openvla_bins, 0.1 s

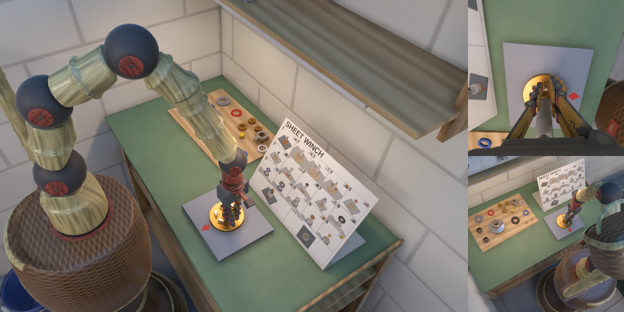R -3 204 1246, 0 69 73, -77 46 -43, 14. Base. Camera 1104, 0 -69 -72

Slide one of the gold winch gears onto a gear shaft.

128 118 118 128 128 128 28 128 128 128
